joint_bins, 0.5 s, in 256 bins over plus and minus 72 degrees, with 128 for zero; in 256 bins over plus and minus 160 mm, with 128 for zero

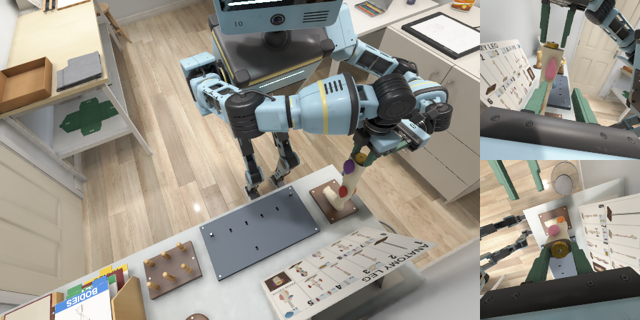R joints 138 -2 -90 62 -72 99 -22, 533 49 320, 0 1 -100, 100 -6 0, 39. L joints 69 53 -36 101 -40 61 -70, 498 166 252, 1 -100 -10, -100 -1 -1, 45. Torso joints 394. Base. Camera 791 -359 907, -56 14 -82, 39 91 -11

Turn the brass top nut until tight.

123 128 136 129 120 133 25 91 128 128 128 128 128 128 128 104 128 128 128 128
